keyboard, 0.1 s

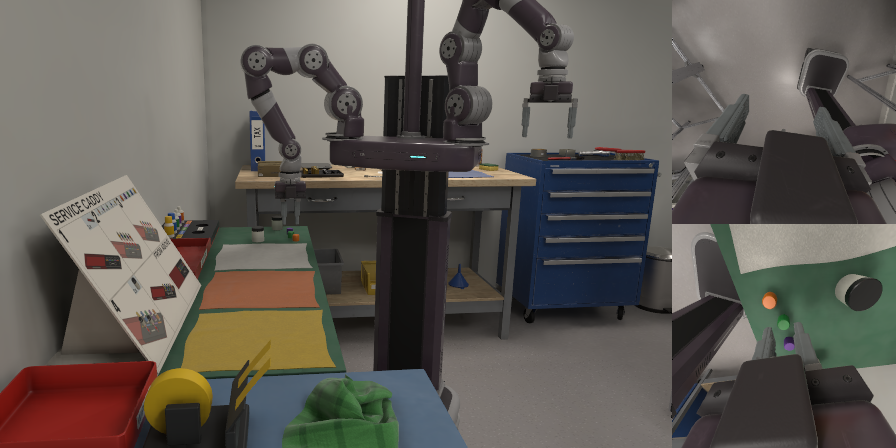R -141 373 1673, 0 100 0, -99 0 -12, 29. L 527 76 1365, 1 100 0, -93 1 36, 94. Base. Camera 431, 0 22 97, 100 -1 0

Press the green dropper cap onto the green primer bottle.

R> f2 w1
